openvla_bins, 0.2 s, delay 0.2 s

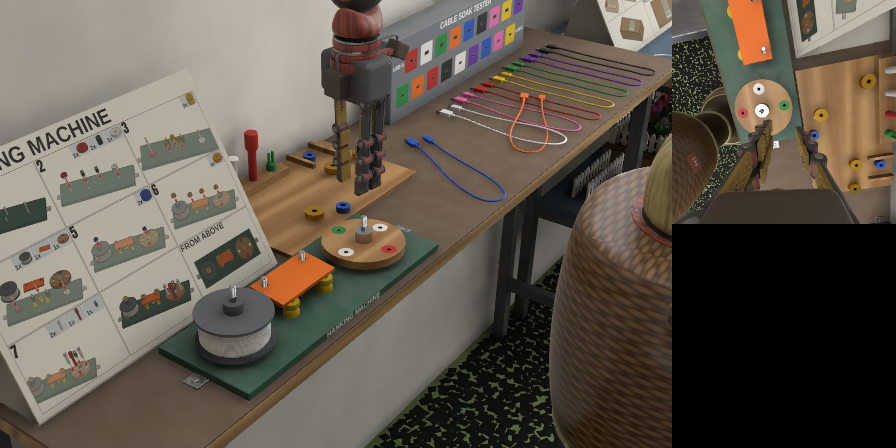R 28 -74 1405, 1 87 50, -71 -35 62, 35. Base. Camera 761, 0 -86 -51

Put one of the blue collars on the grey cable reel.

125 132 152 129 131 130 67 128 128 128
